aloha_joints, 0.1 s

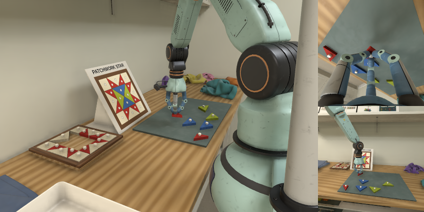R joints 41 34 111 5 31 26, 340 -310 82, -1 -1 -100, 32 -95 1, 8, tips 0 -12 146, 10 6 147, -10 6 146. Torso joints 308. Base. Camera -2 550 419, 42 -85 -33, -90 -45 1
[0.714, 0.585, 1.944, 0.091, 0.540, 0.456, 0.05, 0.000, -0.012, 0.146, 0.010, 0.006, 0.147, -0.010, 0.006, 0.146, 0.308, 0.000, 0.000, 0.000]

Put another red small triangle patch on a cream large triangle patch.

[0.578, 0.555, 1.994, 0.090, 0.518, 0.400, 0.00, 0.000, -0.007, 0.144, 0.004, 0.002, 0.143, -0.005, 0.003, 0.143, 0.308, 0.000, 0.000, 0.000]
